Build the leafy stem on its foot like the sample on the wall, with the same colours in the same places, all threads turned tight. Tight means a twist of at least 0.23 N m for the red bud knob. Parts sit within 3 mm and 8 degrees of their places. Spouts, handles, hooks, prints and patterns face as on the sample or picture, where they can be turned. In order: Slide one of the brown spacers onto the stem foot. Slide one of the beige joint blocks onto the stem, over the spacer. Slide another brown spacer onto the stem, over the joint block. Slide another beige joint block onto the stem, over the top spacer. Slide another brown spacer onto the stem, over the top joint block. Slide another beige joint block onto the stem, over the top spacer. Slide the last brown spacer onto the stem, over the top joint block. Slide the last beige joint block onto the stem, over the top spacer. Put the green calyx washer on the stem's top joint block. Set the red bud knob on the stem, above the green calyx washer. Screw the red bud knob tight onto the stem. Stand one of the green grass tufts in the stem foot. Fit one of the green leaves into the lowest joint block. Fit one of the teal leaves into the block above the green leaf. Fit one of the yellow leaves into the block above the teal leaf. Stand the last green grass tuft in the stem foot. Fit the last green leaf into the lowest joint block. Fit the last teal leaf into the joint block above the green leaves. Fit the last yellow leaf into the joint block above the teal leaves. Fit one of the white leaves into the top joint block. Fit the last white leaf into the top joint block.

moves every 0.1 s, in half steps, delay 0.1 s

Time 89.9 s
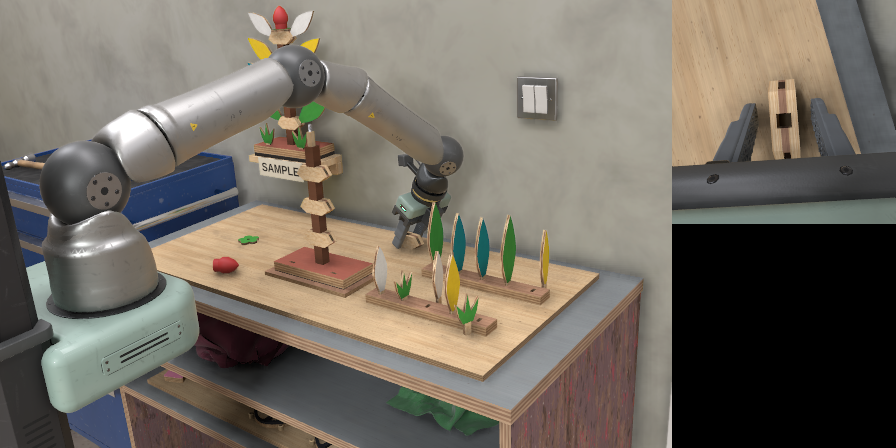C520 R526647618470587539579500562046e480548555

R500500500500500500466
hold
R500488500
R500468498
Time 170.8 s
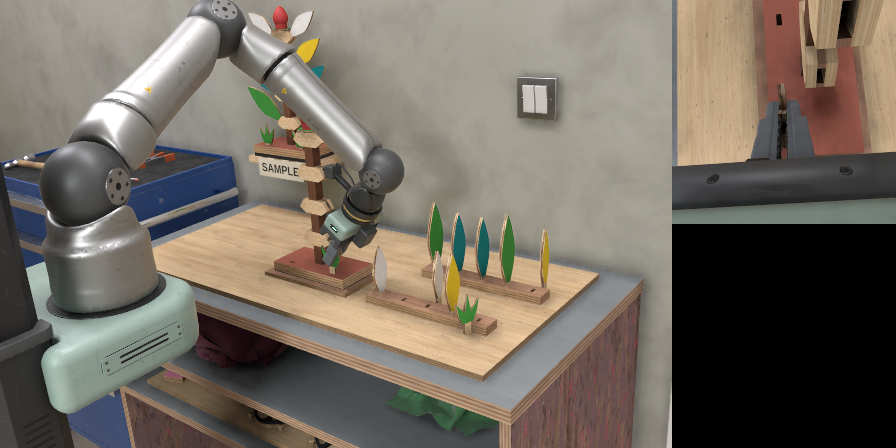C520 R487637574456582538565500576005e449527569

R500522500
R500516500
hold
hold
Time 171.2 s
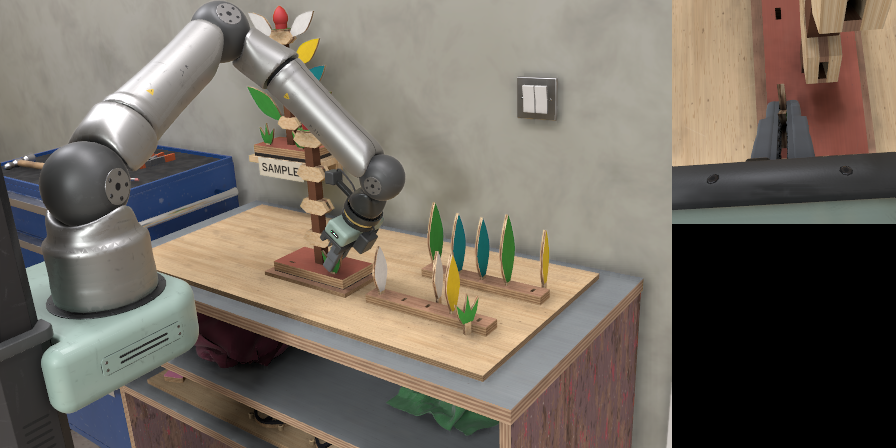C520 R487639574456581538565500576005e450529570

R500510500500500498521
hold
hold
hold
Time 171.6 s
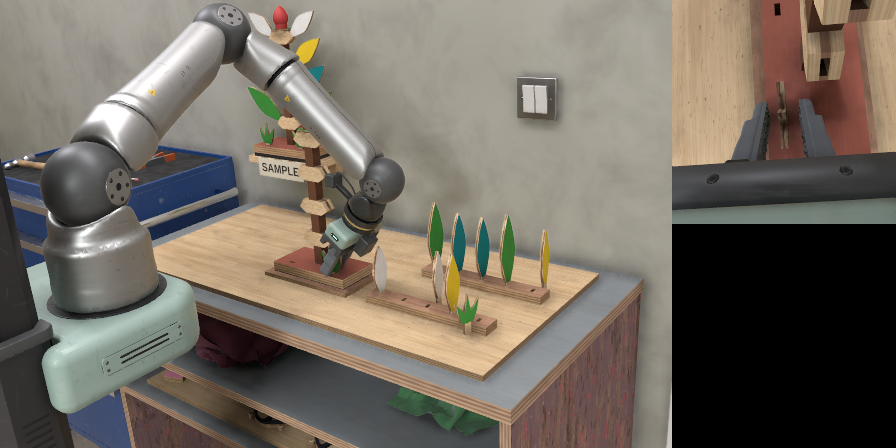C520 R487641574456582538565499576026e450530570

R505488495
R514472488
R524456483498494498500
R536446483495484495500e495480493
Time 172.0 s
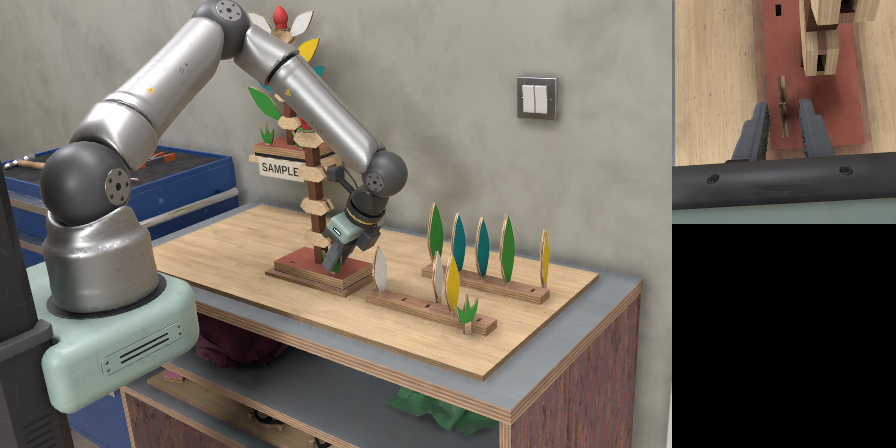C520 R489637572457582537564499576026e451528569

R539448489493474491500
R536458495490468487500
R532464500492468487500
R531468502494468487500
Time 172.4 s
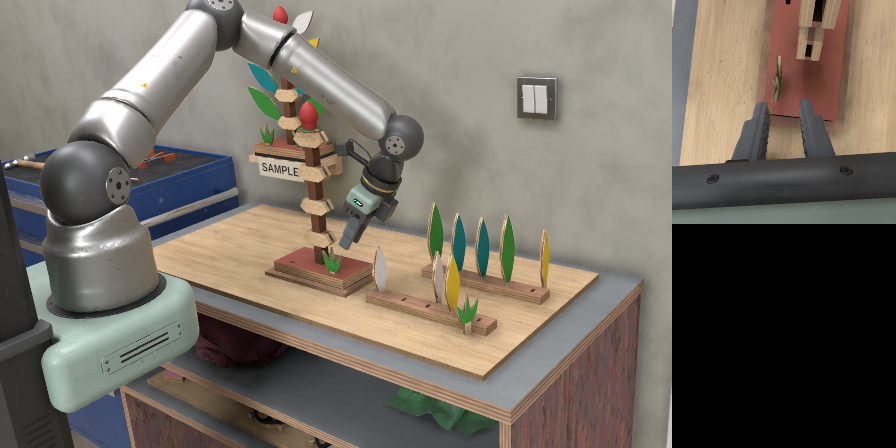C520 R496627570457587525550500586026e449524568

R533468502494468485500
R533468504494466485500e485498506
R533466504496466484500e486498504
R533468504498468484500e490494501
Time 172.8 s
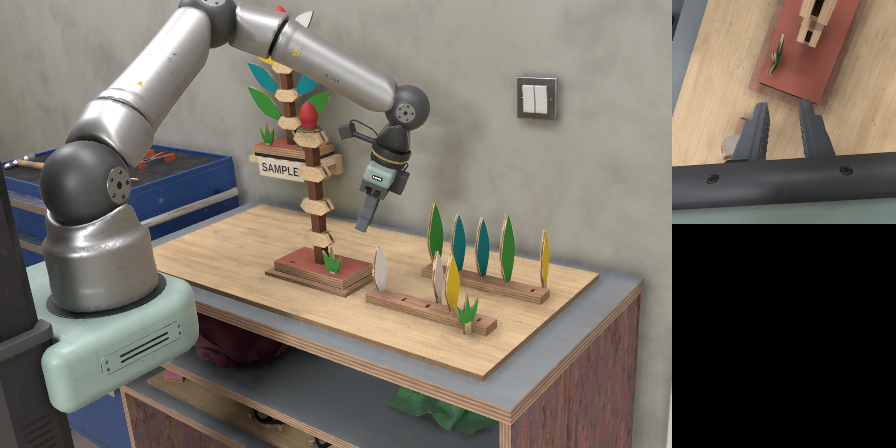C520 R504619571463592509524500597026e446523568

R533468504498468484500
R533470504498468486500
R535472503500468486500
R537474503500466486500
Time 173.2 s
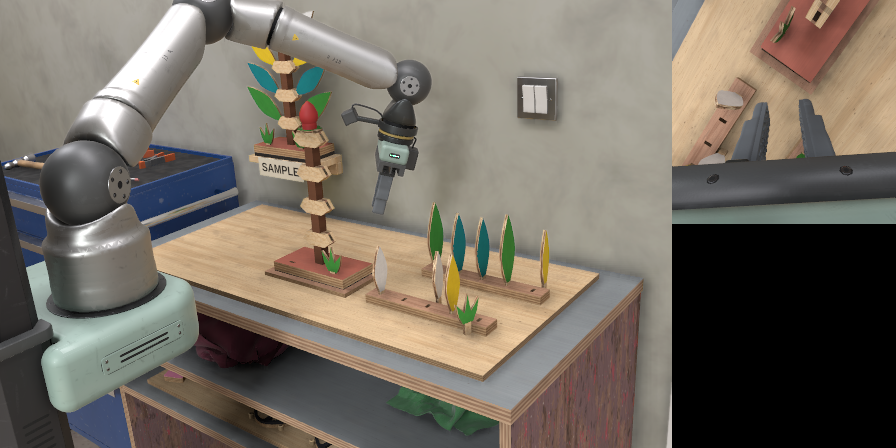C520 R511612571471596501502500600026e444521568

R535476505502466486500
R535478507502468486500
R535480505502468486500e498496498
R533484507504466487500e502498498
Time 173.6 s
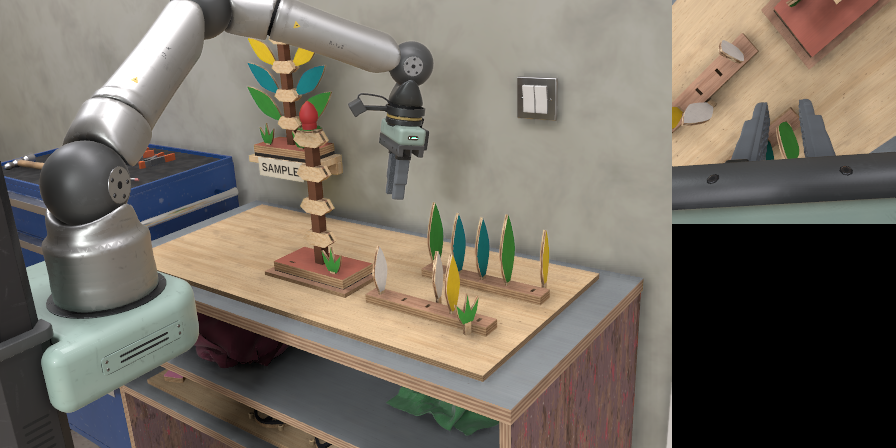C520 R520606573484599496473500596026e444519566

R533488507505466489500
R535492505505466489500
R535496507505466491500
R536500509507466491500
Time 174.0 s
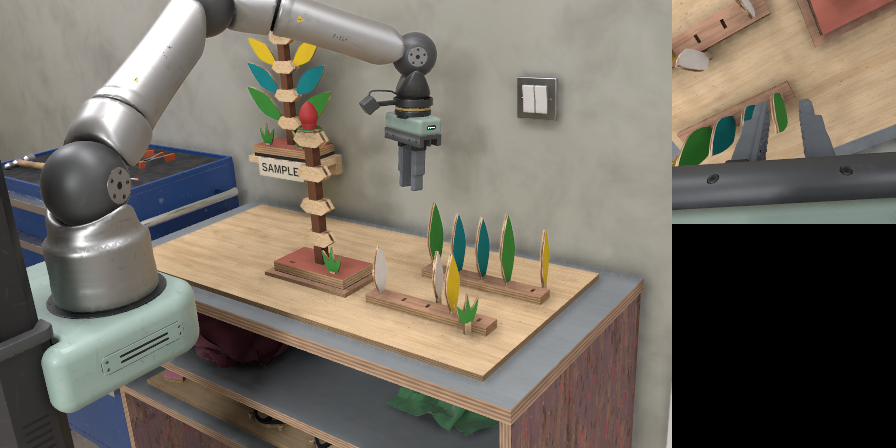C520 R526604574492600496452500588026e445518565

R533506507507466493500
R533510507505466493500
R529512506503470495500
R519512505502480498500e514512500
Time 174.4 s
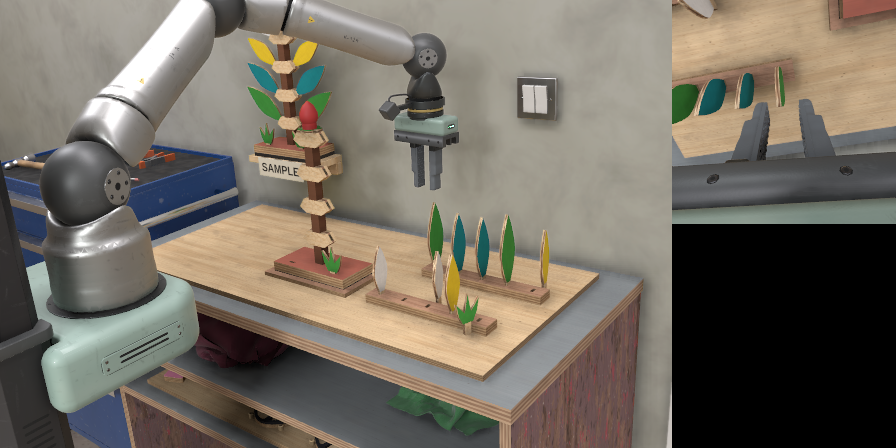C520 R535605576499600499428500570026e450518563

R510508503502488498500e506510503
R504506501
hold
R500500500
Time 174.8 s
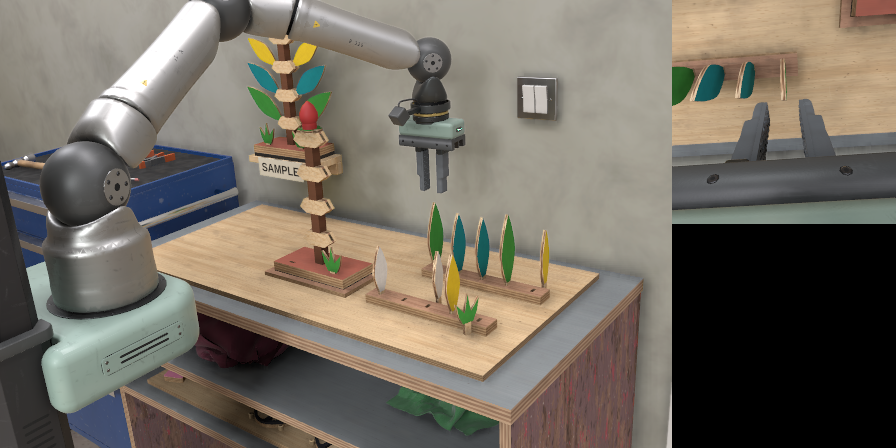C520 R537607576500600500423500564026e452520563

hold
R500510500
R500530498
R500552498500502500500
R500568500
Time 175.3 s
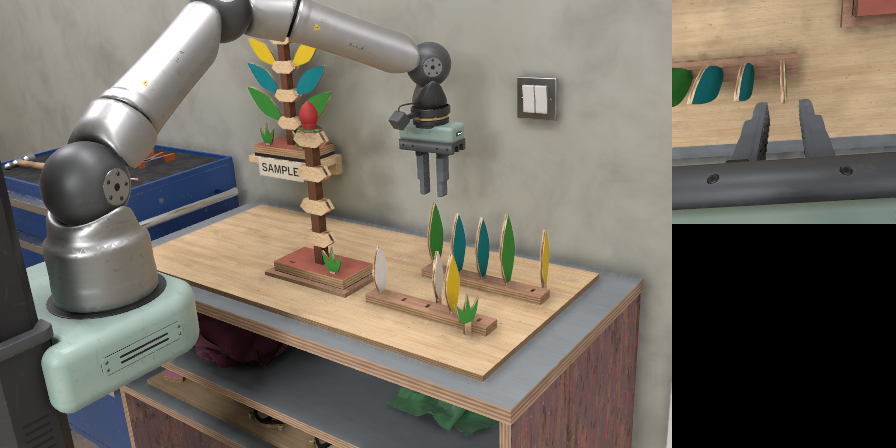C520 R537609576500600500423500564026e453521563

R500568500
R500552500
R500530500
Re501510506
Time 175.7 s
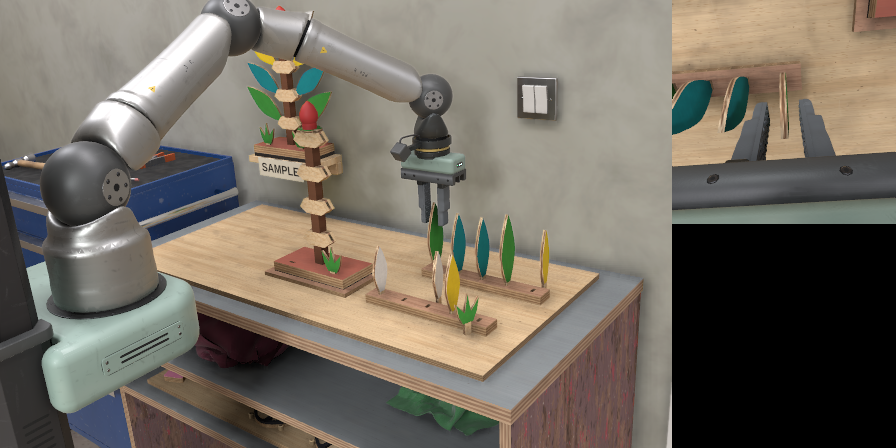C520 R537623576500600500424500565026e456527565

R500502500
hold
hold
R500500500500500500474
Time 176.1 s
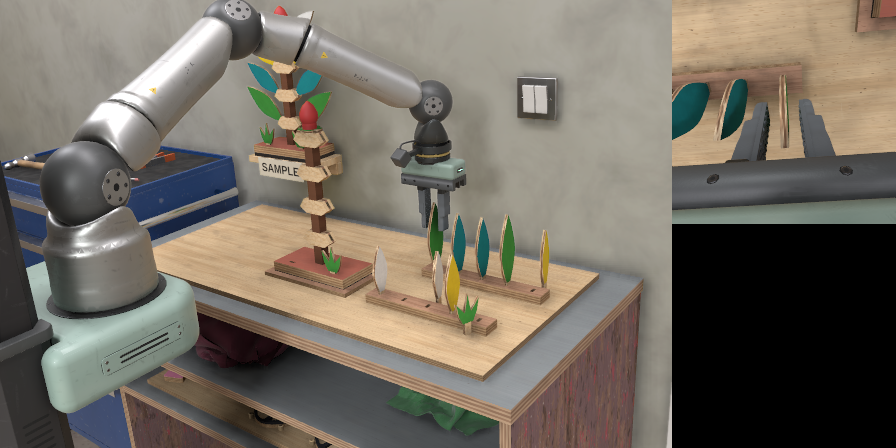C520 R537625576500600500424500565026e456528566

hold
hold
hold
R500490500
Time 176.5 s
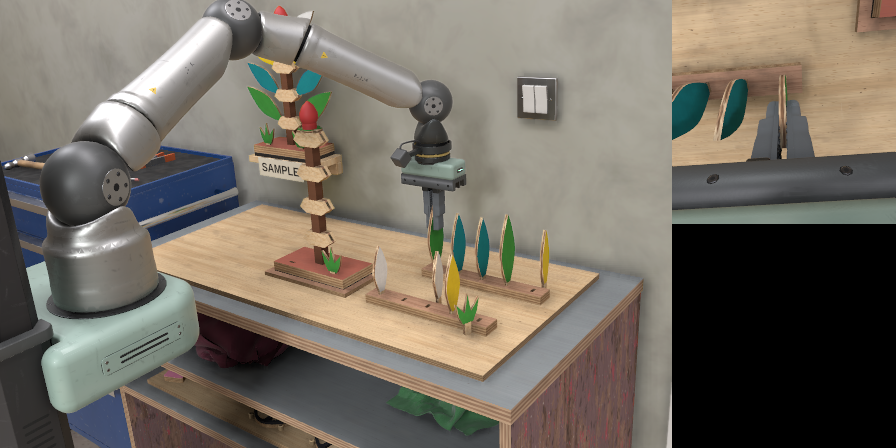C520 R537625576500600500424500565004e456528566

R500470500
R498454498498504502500
R493444495495512505500
R489450491491520509500
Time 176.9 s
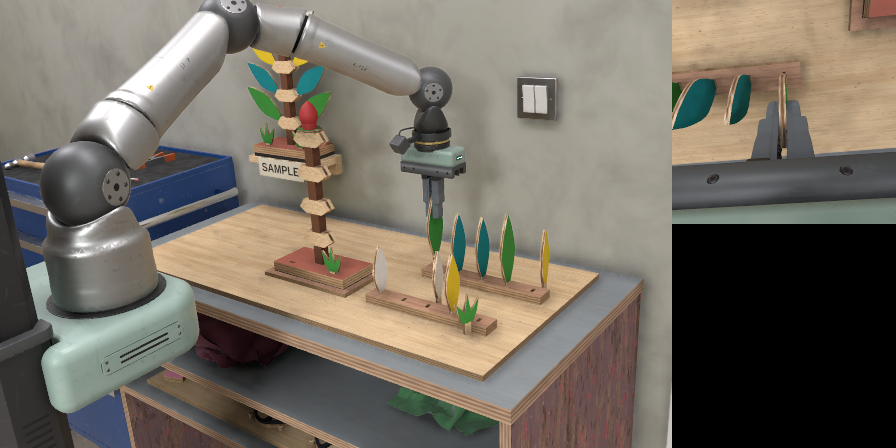C520 R537618576499600499425500567004e455525565

R484472486488526512500
R484490486488528514500e505518509
R482496486488530516500
R482498486490530516500
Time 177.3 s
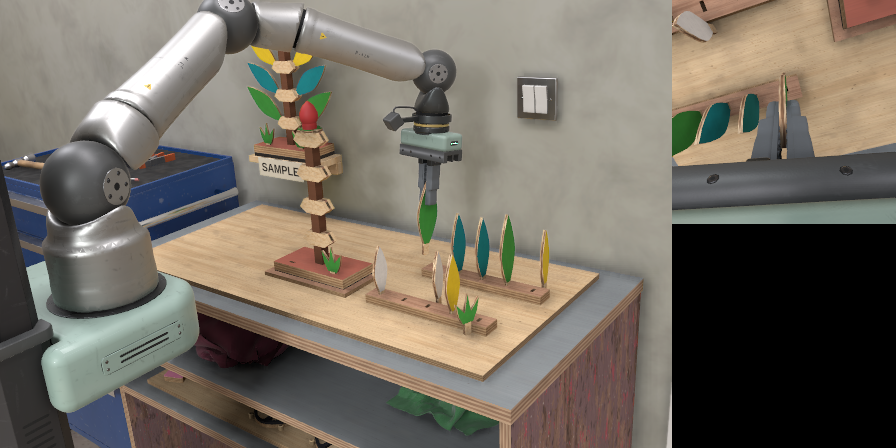C520 R533612573489599492440500580004e454525565

R482498486490530516500
R480498489490530517500
R480498489492532517500
R482498488494532517500
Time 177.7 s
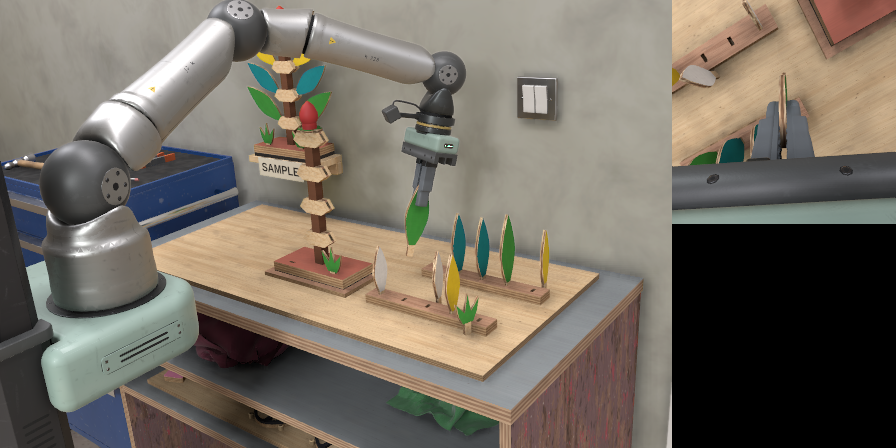C520 R529611570475596489461500592004e458528565

R480496489495530519500
R481496491497530519500e521514493
R481496491497530519500
R481496491499530518500
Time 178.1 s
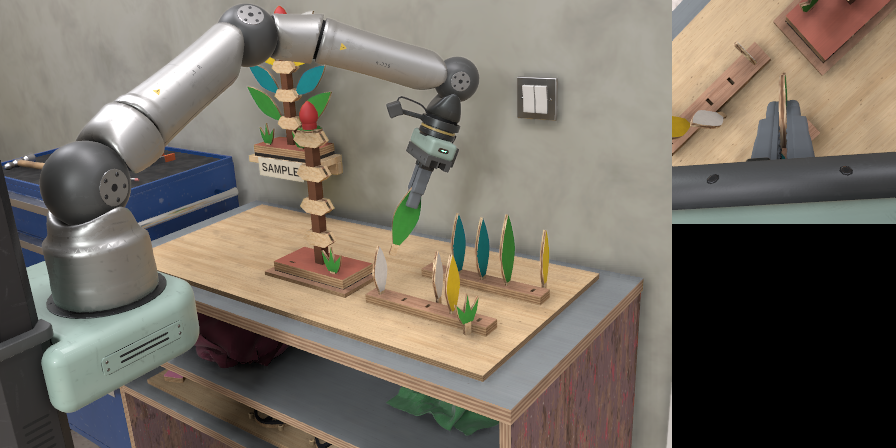C520 R525611568460591493484500599004e462531563

R483498492499530518500
R483496492501530520500
R483496492501530520500
R483496492502530518500
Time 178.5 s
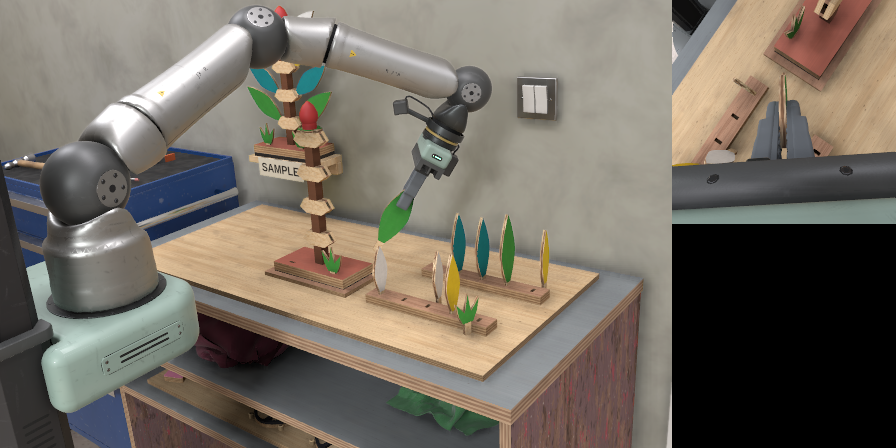C520 R521610566446584504507500600004e466531560

R483496494504530518500e519486475
R483494494505530520500e521476465
R485494492505530520500e523474460
R485494494506530517500e518478467
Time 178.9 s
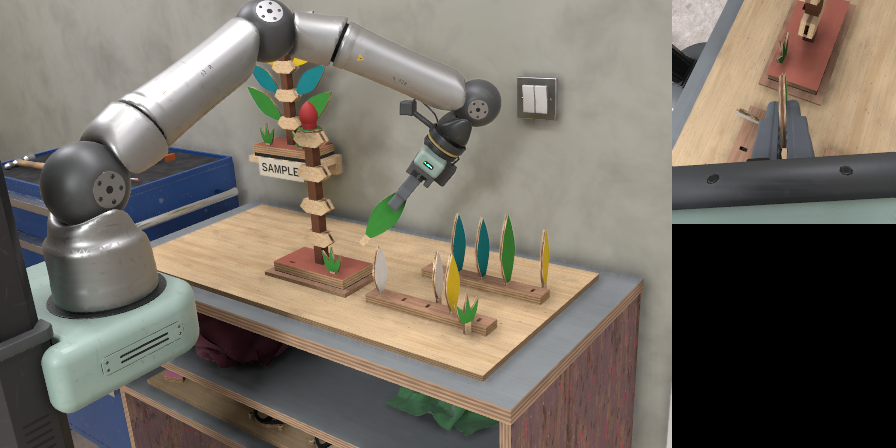C520 R517609565437575520530500595004e470528555

R485494496506530517500e514480470
R485494496508530517500e515476464
R485496496510532517500e513476464
R480502501510530515500
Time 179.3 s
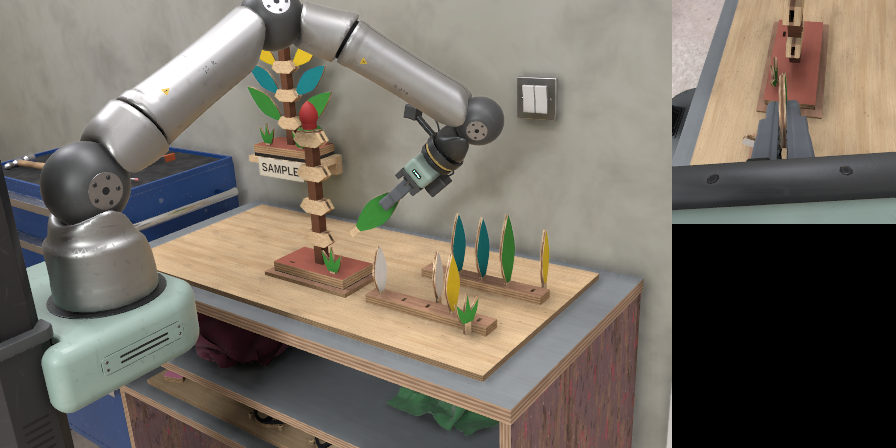C520 R513608564435565539551500586004e474523547

R469514512508524513500
R467520521505518509500
R471524522
R480518515
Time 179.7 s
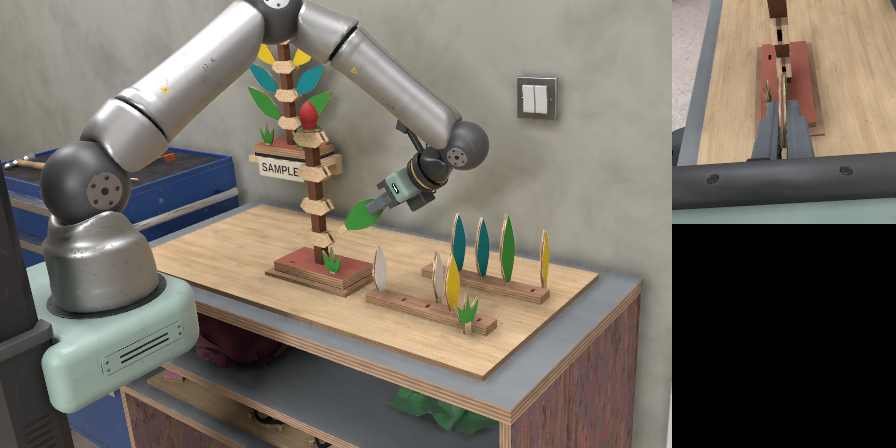C520 R508610566437557553565501576004e474521545

R491510507
hold
hold
R493504505
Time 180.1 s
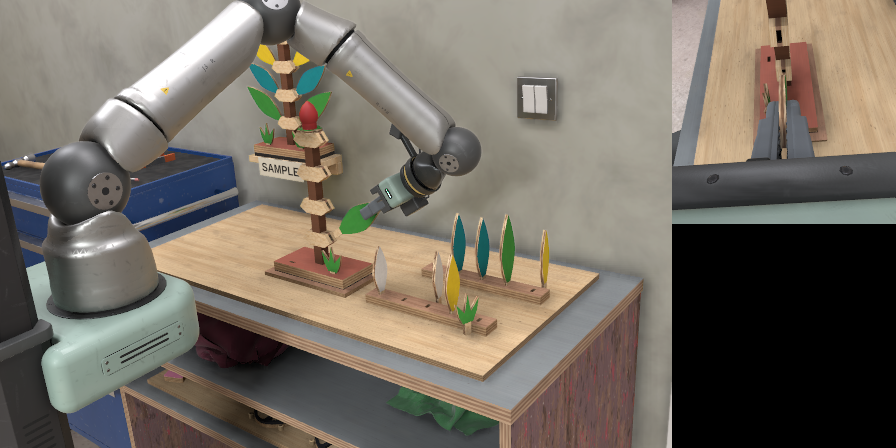C520 R505613568438557553565500576004e473521546

R487510510
R488512512
R489510510
R495506505
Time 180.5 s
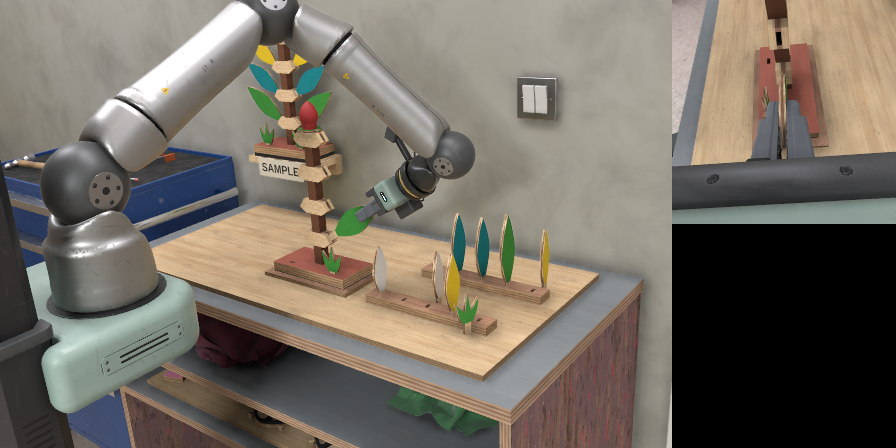C520 R503615570437557553565501576004e472521547

hold
hold
R491508507
R488512512
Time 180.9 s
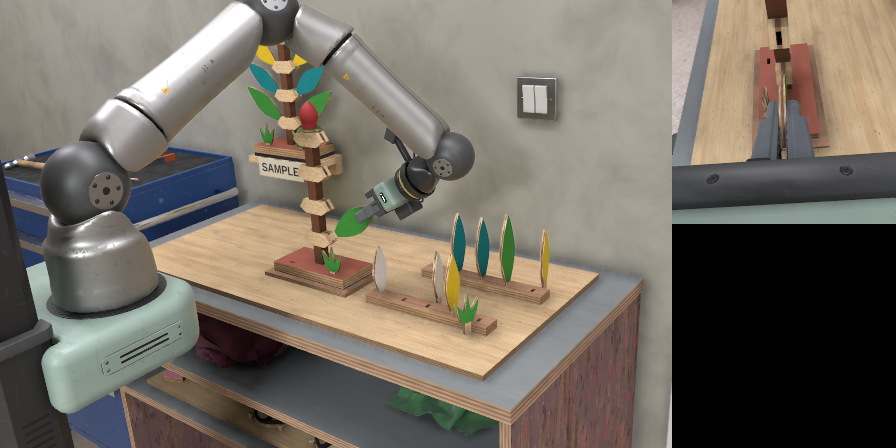C520 R503615570437557553565500576004e473521547

R484514514
R484512514
R488510512
R489510510
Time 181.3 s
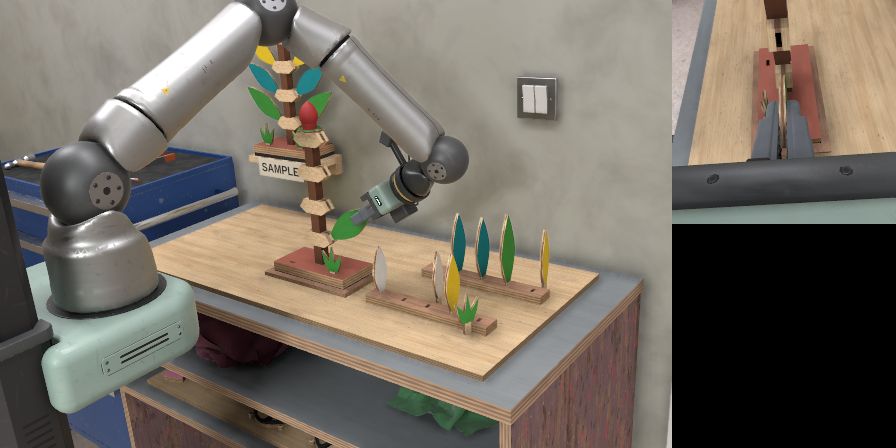C520 R501617572438557553565500576004e472522548

hold
R493506507
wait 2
R493506507500500500538
hold
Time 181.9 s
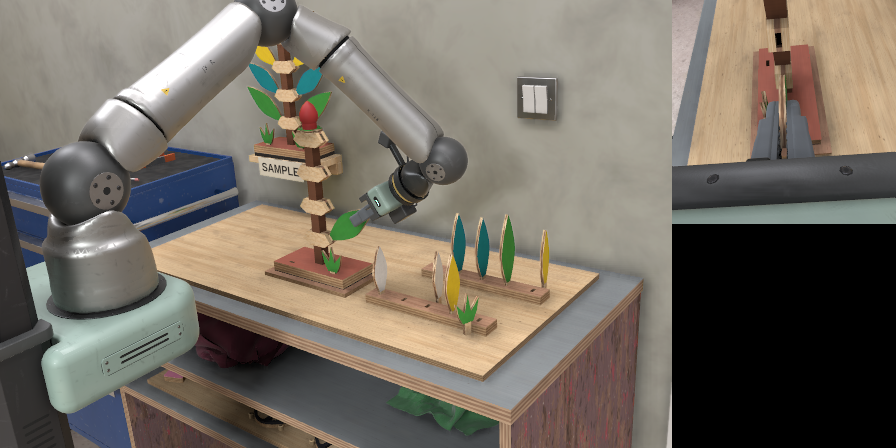C520 R500617572437557553565500576004e472522549

hold
hold
R509492493
R520482483
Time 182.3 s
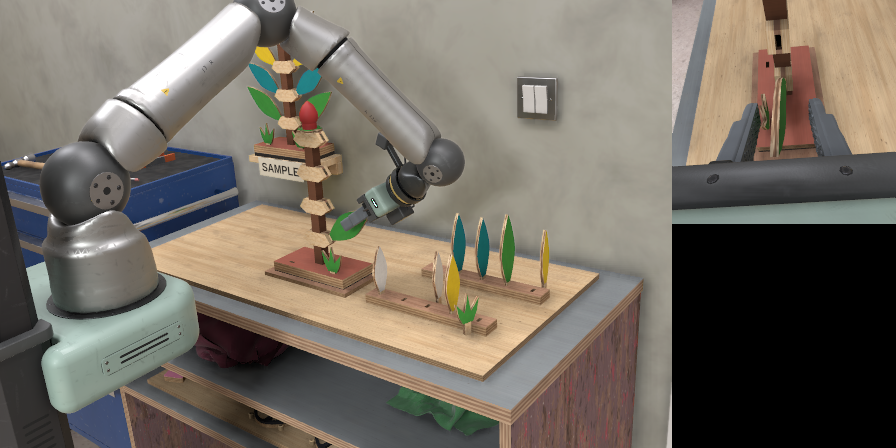C520 R499618573437557553565500576042e471522549

R536468469500498498500e510496486
R551454459500496498500
R553454462497490494500
R541468474492480489500
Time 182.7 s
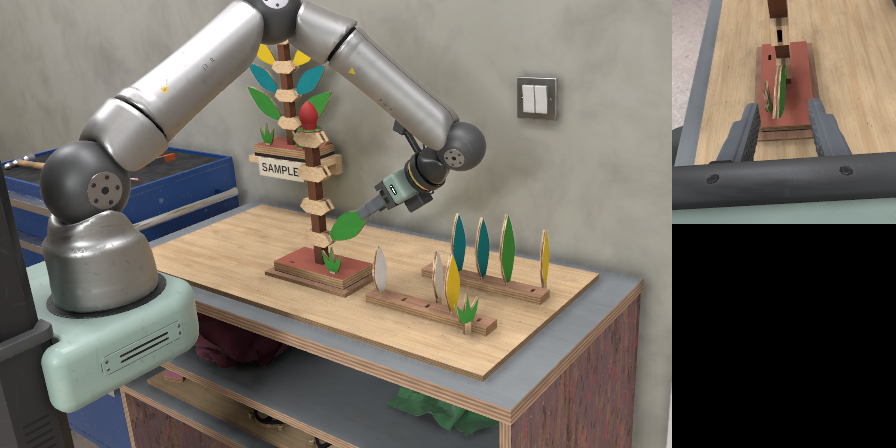C520 R508610566437558551563500578042e474521546

R527482490490472487500
R522490499490470485500
R522490499492470483500
R520490499492468483500
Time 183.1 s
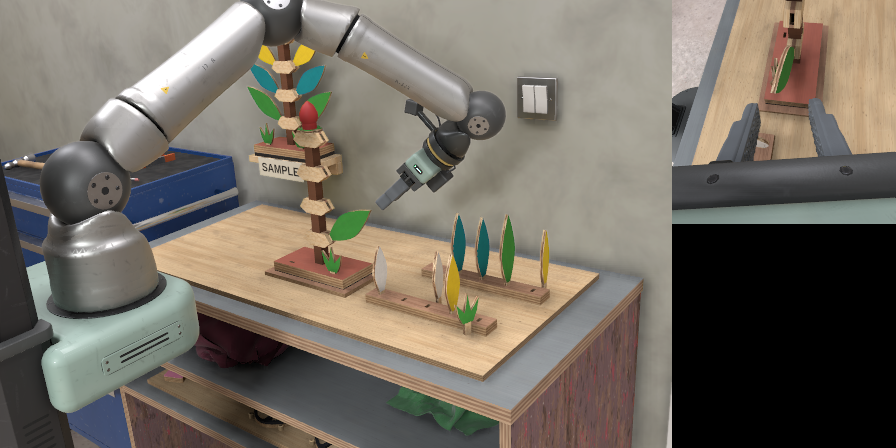C520 R515606563435568534546500589042e474521545

R522494501492470483500
R522496501494470483500
R522496499496470482500e490508517
R522496501498470482500
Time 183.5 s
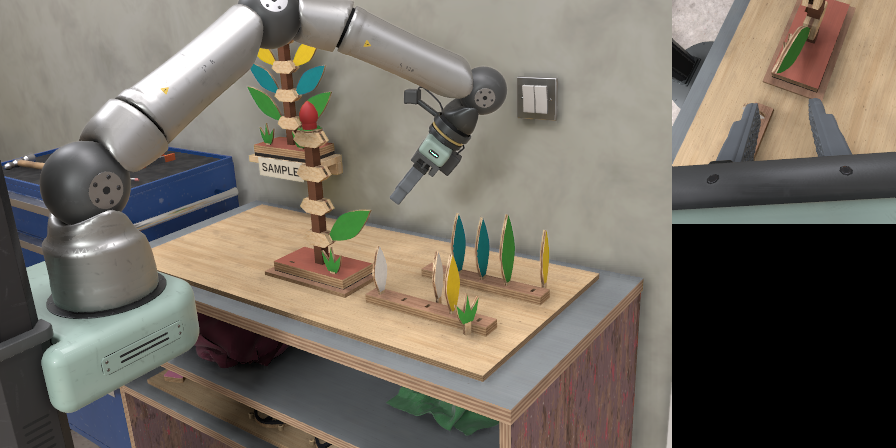C520 R520604563439578515524500597042e473523548

R525498503498470482500
R524498501499470480500
R524500501500470482500
R525500503500470482500
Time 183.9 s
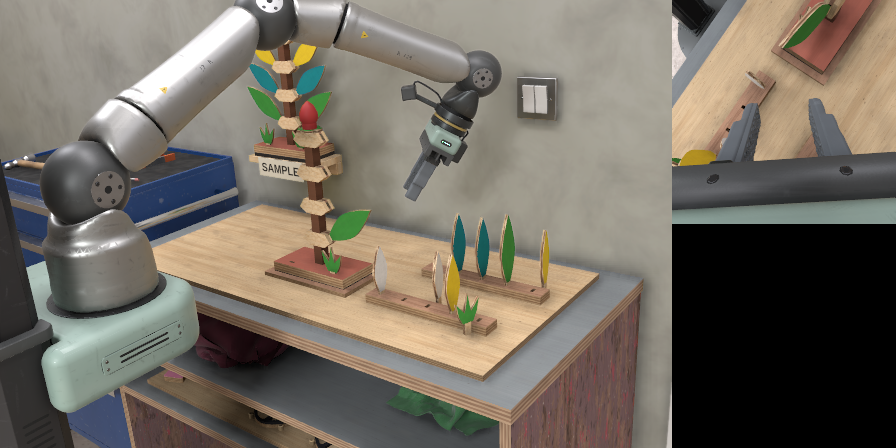C520 R525604564448585502503500600042e471523551

R527504502501470482500
R525504505503470481500
R525504505503470481500
R525506505505470481500
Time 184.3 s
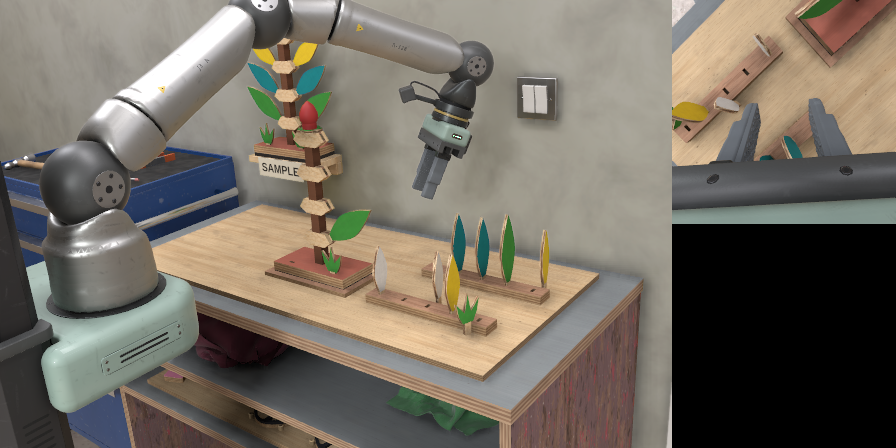C520 R530604564461592492480500598042e469523553

R525506505505470481500
R527506504506470483500e485494508
R527508506508470483500e489494506
R525510505510470484500e490490501
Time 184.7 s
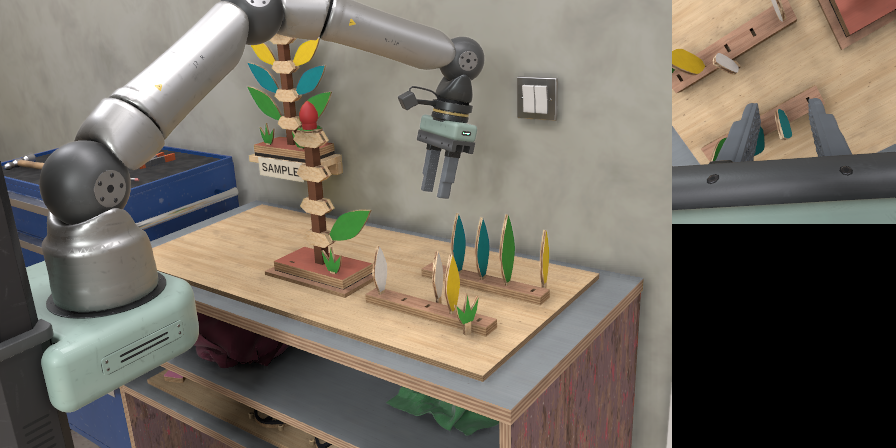C520 R537605565478597489455500589042e466521554

R525510507510470484500e492488497
R525512509510470484500e493488495
R523514507512470484500
R523512507512472486500
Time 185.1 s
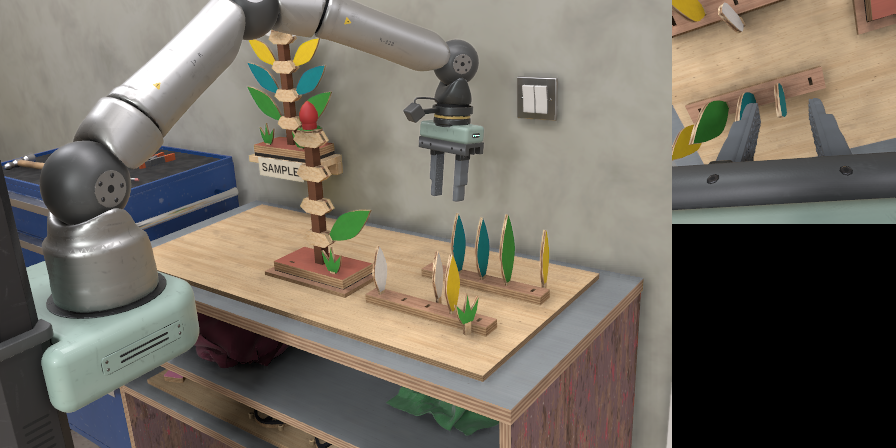C520 R542608567492599493435500576042e464519554

R521510507511476488500
R515508506507482493500
R508504503505490495500
hold
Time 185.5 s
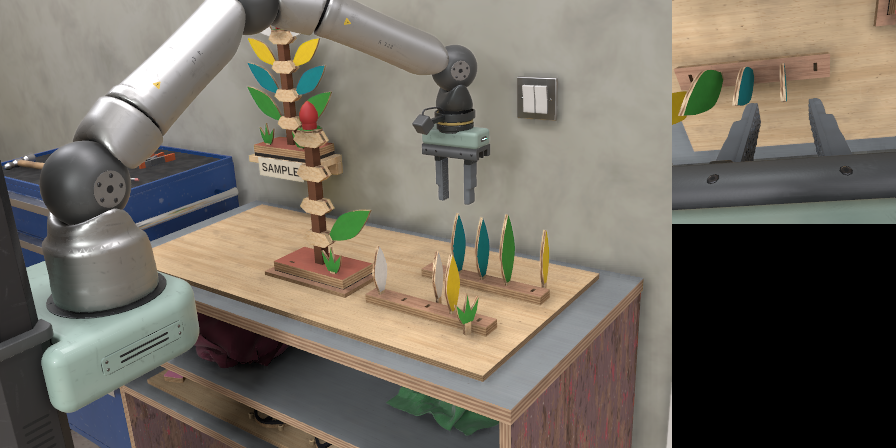C520 R546610568500600499424500565042e465517552

R500500500500500500500
hold
hold
R500520500500502500483
R498544500
